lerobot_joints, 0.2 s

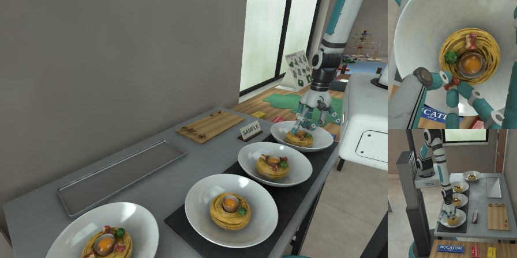R joints 60 33 135 1 12 -22, 232 -299 78, 0 1 -100, 77 -64 0, 14, tips 0 -15 147, 105 -35 135, 9 12 147, -9 13 147, -108 -35 133. Torso joints 829. Base. Camera 201 557 456, 51 -73 -46, -83 -56 -3
{"j1.pos": 60.2, "j2.pos": 32.6, "j3.pos": 135.4, "j4.pos": 1.1, "j5.pos": 12.1, "j6.pos": -21.6, "grip.pos": 9, "thumb_x.pos": 0.0, "thumb_y.pos": -14.7, "thumb_z.pos": 147.0, "index_x.pos": 105.1, "index_y.pos": -34.6, "index_z.pos": 135.2, "middle_x.pos": 9.0, "middle_y.pos": 11.9, "middle_z.pos": 147.0, "ring_x.pos": -9.0, "ring_y.pos": 12.7, "ring_z.pos": 146.9, "little_x.pos": -108.5, "little_y.pos": -35.1, "little_z.pos": 133.3, "t1.pos": 829.4, "forward.pos": 0.0, "left.pos": 0.0, "turn_left.pos": 0.0}

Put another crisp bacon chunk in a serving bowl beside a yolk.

{"j1.pos": 60.2, "j2.pos": 33.0, "j3.pos": 135.0, "j4.pos": 1.1, "j5.pos": 12.2, "j6.pos": -20.0, "grip.pos": 0, "thumb_x.pos": 0.0, "thumb_y.pos": -11.6, "thumb_z.pos": 145.6, "index_x.pos": 105.6, "index_y.pos": -34.7, "index_z.pos": 134.6, "middle_x.pos": 8.4, "middle_y.pos": 9.2, "middle_z.pos": 146.0, "ring_x.pos": -8.8, "ring_y.pos": 11.4, "ring_z.pos": 146.4, "little_x.pos": -108.4, "little_y.pos": -35.0, "little_z.pos": 133.4, "t1.pos": 829.3, "forward.pos": 0.0, "left.pos": -0.1, "turn_left.pos": 0.0}
